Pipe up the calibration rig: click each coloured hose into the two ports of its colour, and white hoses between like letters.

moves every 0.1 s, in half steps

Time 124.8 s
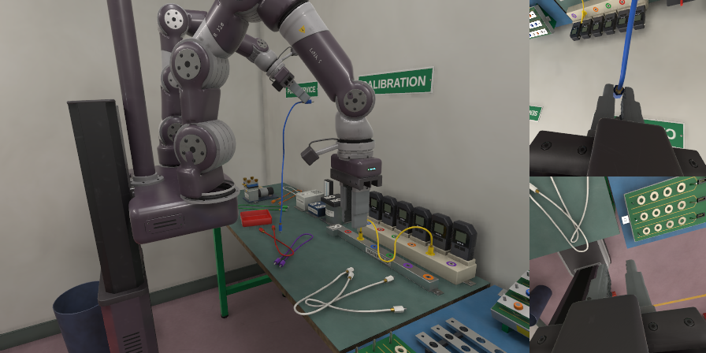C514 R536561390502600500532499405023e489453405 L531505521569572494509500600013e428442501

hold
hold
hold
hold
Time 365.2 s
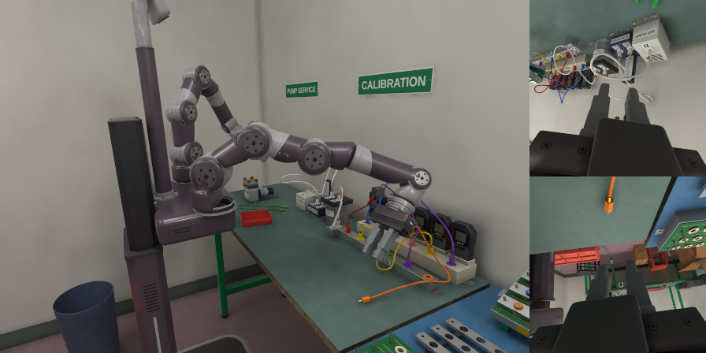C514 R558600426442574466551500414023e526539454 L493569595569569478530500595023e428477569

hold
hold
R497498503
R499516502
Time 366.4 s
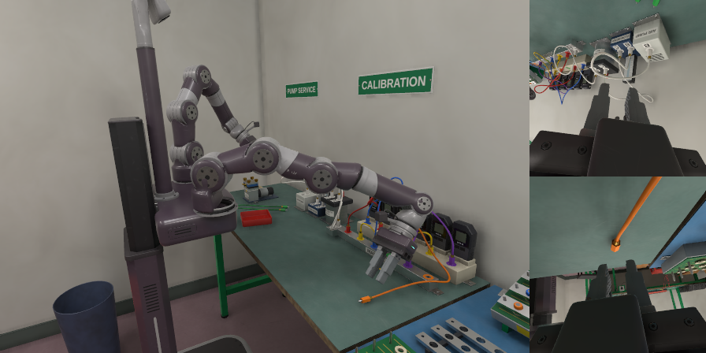C514 R561617428442574466551500414023e530552455 L493569595569569478530500595023e428477569

hold
hold
hold
R487518494501500496500
R478540489
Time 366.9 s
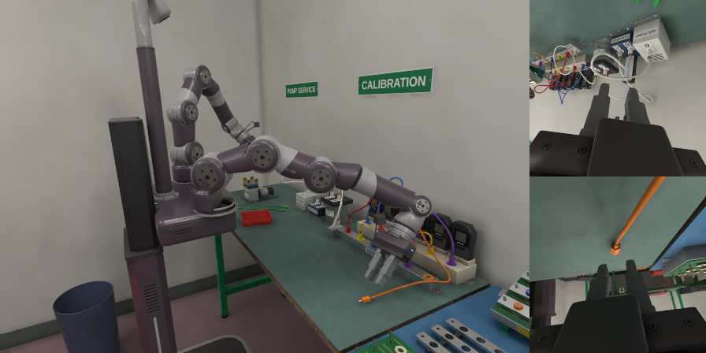C514 R559621427443575466551500414023e529552455 L493570595569569478530500595023e428477569

R477542488501502496500
R480536489
R484526492
R487518494
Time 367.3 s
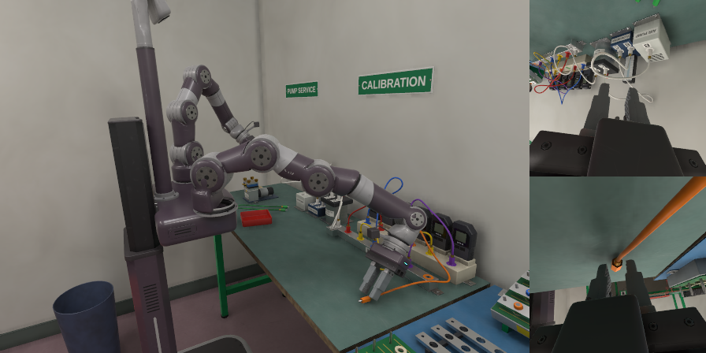C514 R556628425443575467550500414023e528554453 L493569595569569478530500595023e428477569

R490510497
R494504498
hold
hold
hold
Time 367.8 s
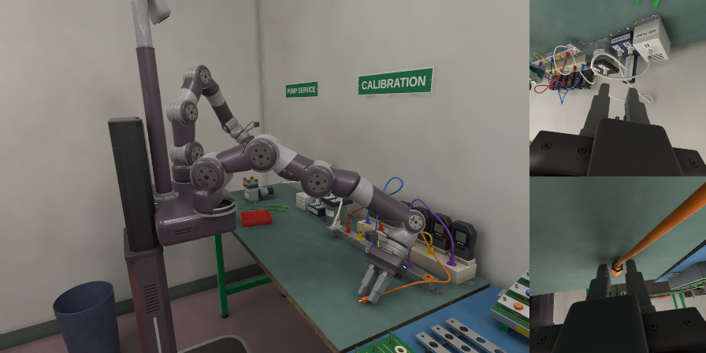C514 R555629424444576467550500414023e527554453 L493570595569569478530500595023e428477569

R498498499500498500477
hold
R497498501500500500500
hold
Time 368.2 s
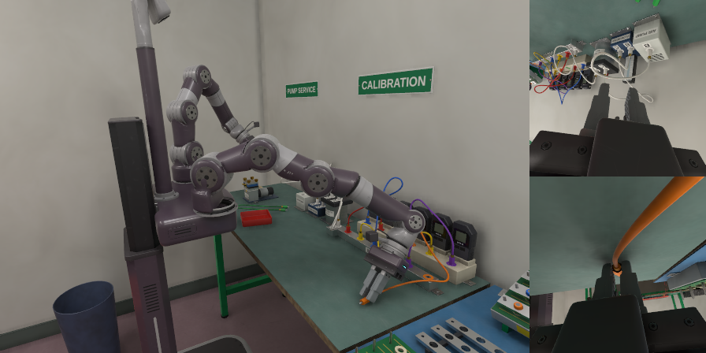C514 R555629424444575466551500414012e527554453 L493570595569569478530500595023e428477569

R499484497499496502500
R501460492498488506500
R502440482497472510500
R502428469496454518500
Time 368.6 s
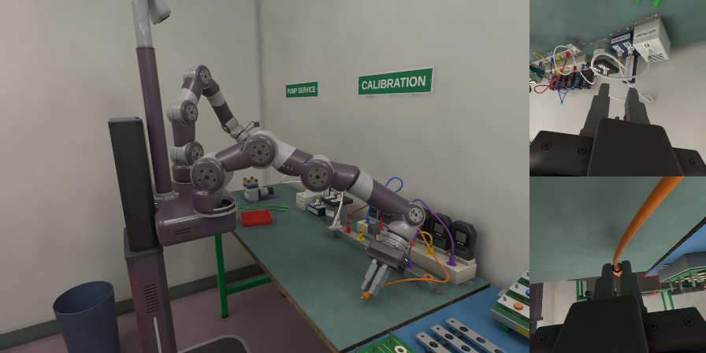C514 R556622422445573460560501420012e527549454 L493570595569569478530500595023e428477569

R502428461494444523500
R505438458492438525500
R509450459491436527500
R511454459491434527500
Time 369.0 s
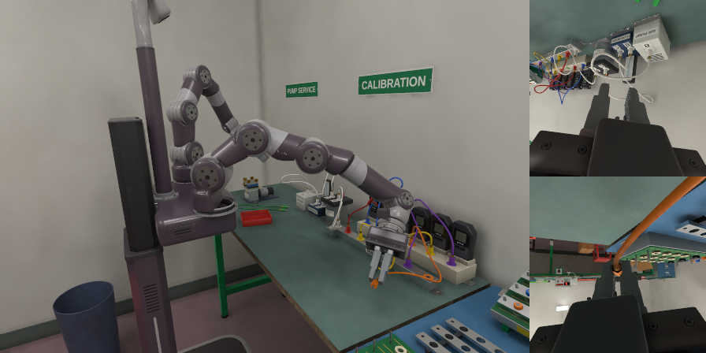C514 R557609414457561434587511453012e524538457 L493570595569569478530500595023e428477569

R514458465491434527500
R516462471491436529500
R518466478491438529500e471470512
R522466484490438530500e466472508
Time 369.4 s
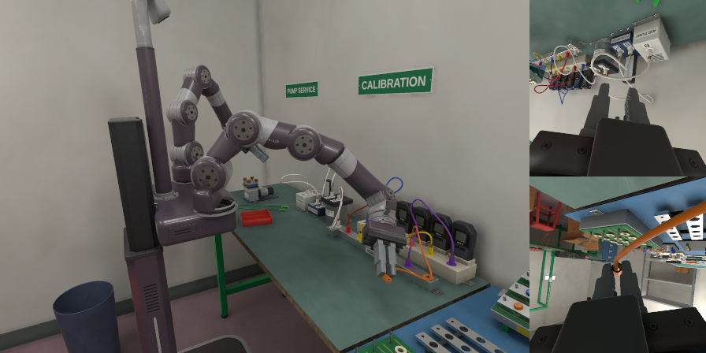C514 R561601407481550415595530496012e518529460 L493570595569569478530500595023e428477569

R523468488488438532500e468470506
R524472491488438532500 Le500502500
R527474496486438531500
R525474500483440532500
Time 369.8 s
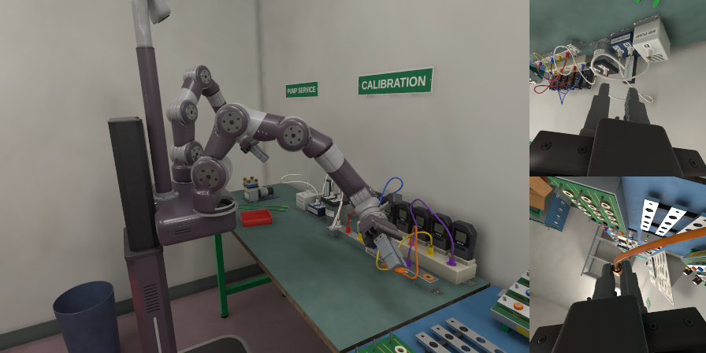C514 R566595405512540409578553534012e511523461 L493570595569569478530500595023e428477569

R526474504482442534500
R525478506481444534500
R527480509479444533500
R524482510477446532500
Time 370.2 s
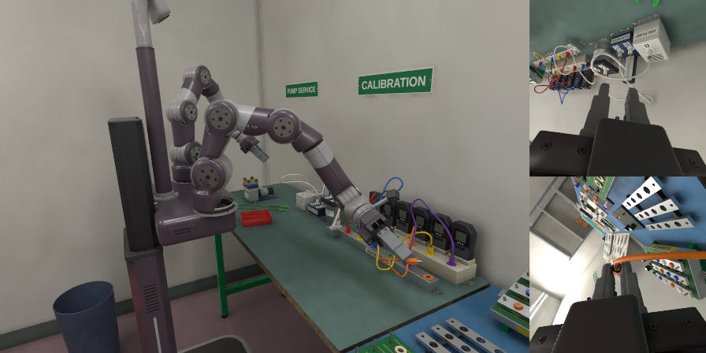C514 R573591407540534415542575550012e505518460 L493570595569569478530500595023e428477570

R522482511474446534500
R522482516472446533500
R522484518470446532500
R521486519469448532500
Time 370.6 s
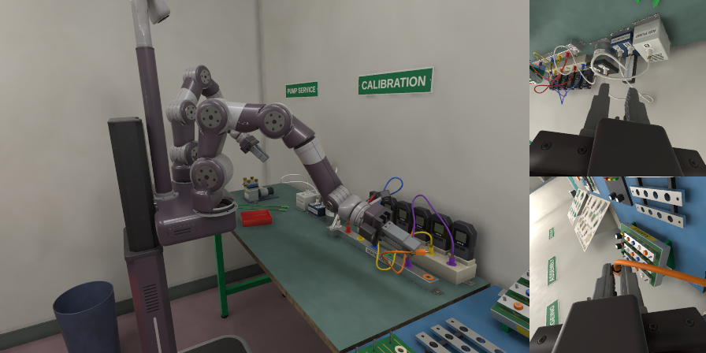C514 R578587410564531429501591542012e500514457 L493570595569569478530500595023e428477570

R520488521467446531500
R518490523465448529500
R515494524463450530500
R515494524461450529500
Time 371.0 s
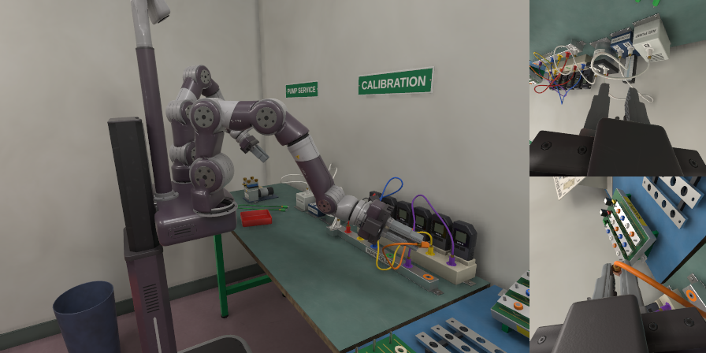C514 R582586415580532449468594510012e497511454 L493570595569569478530500595023e428477570

R515496524461450529500
R513496523460452527500
R513498523458452526500
R512500523458450524500
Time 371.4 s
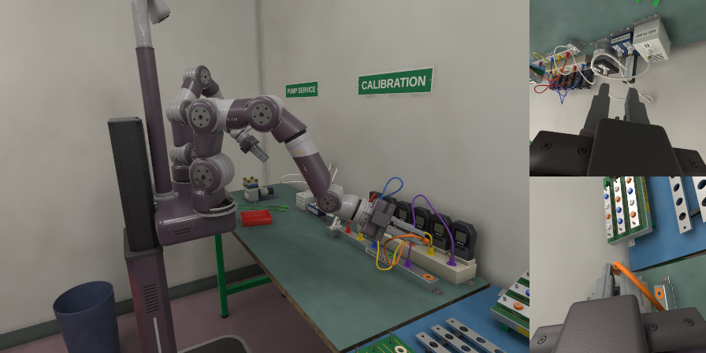C514 R585586420587537469453582467012e495509451 L493570595569569478530500595023e428477570

R511502525456450524500
R510502522457452522500
R510502522458452520500
R507502523456450517500
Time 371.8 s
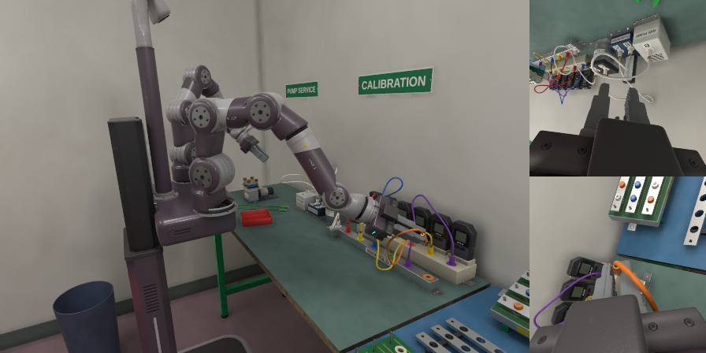C514 R588587425588546488461556427012e495507448 L493570595569569478530500595023e428477570

R507502523455450515500
R507504523455448515500
R506504521460454512500
R501502515472468508500
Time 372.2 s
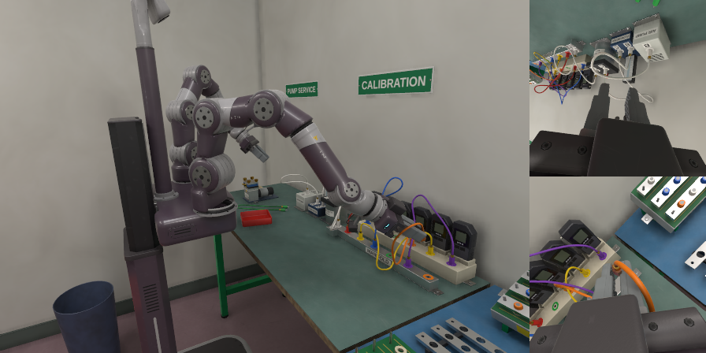C514 R590588430584554503488524404012e498506446 L493569595569569478530500595023e428477570

R499500508484482503500
R499498504493492502500
hold
hold
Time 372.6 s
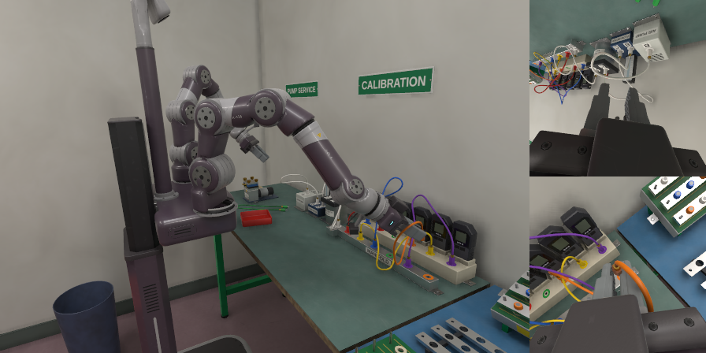C514 R590588431583556506496517402012e498505445 L493570595569569478530500595023e428477570

R510512509495494503500
R520528521489488507500
R530546531484482511500
R534562532479478514500
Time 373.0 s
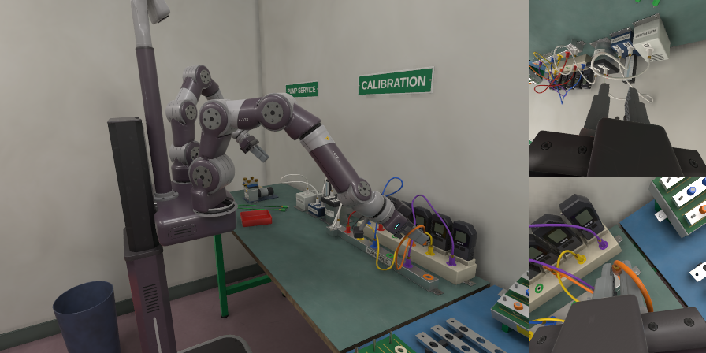C514 R594594435579561509503510401012e504509446 L493569595569569478530500595023e428477569

R531572529479480514500
R525574525481482513500
R514560515489490507500
R506542508495496503500
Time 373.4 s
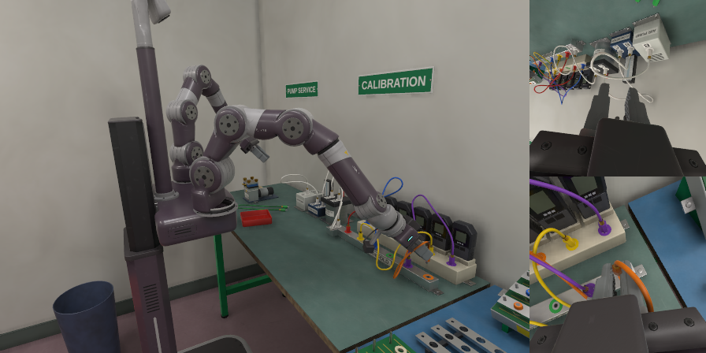C514 R601610440572569510515498401012e513519447 L493570595569569478530500595023e428477569

R499520504
R497504501
hold
hold
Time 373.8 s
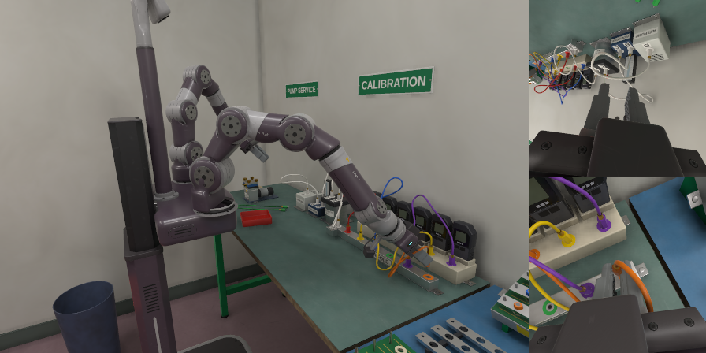C514 R601613440572569510516497401012e514522447 L493569595569569478530500595023e428477569

R501508492500498500500
R503518484498498499500
R502520488
R499512496
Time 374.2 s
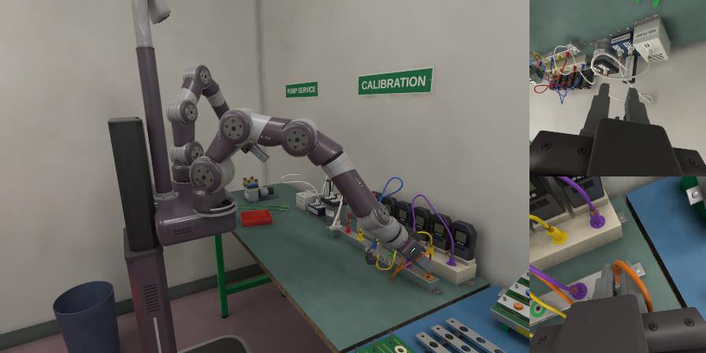C514 R602617438571569510517496401012e515525446 L493569595569569478530500595023e428477569

R498504499500500500500
hold
hold
hold
R499500502
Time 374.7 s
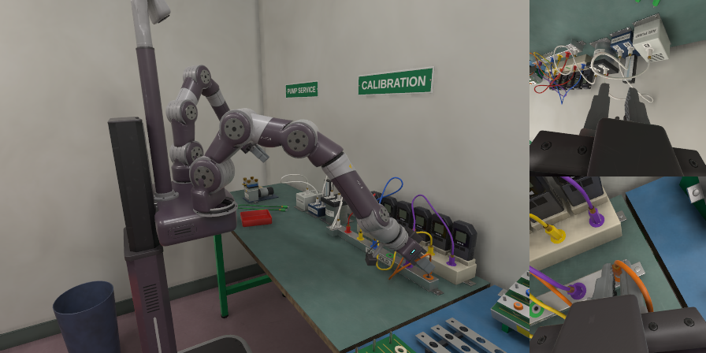C514 R602617438571569510517496401012e516525445 L493569595569569478530500595023e428477569

R499502502502502501500
R498506499501502503500
R496508499
R496514501499500502500
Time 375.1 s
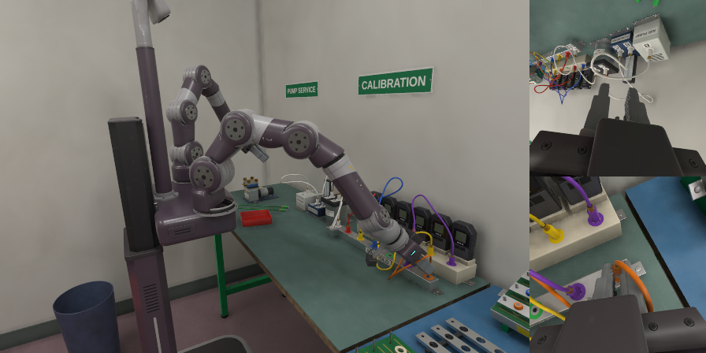C514 R602618438571570510516497401012e516526445 L493569595569569478530500595023e428477569

R494520500501500504500
R494528500499500508500
R494536500
R494538500499500508500
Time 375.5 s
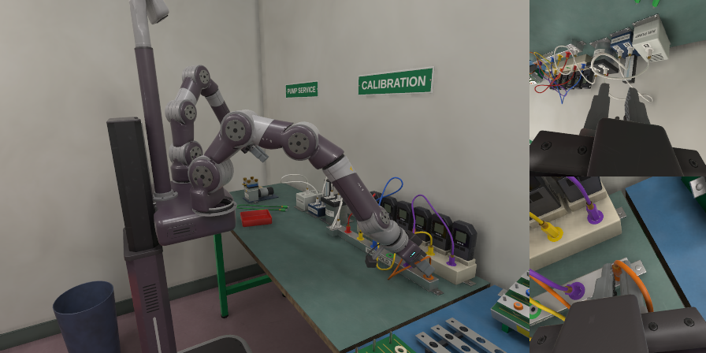C514 R602619438571570510516497401012e517527445 L492569596569569478530500595023e428477570

R494542500
R494542500
R494538500
R496524501500500506500
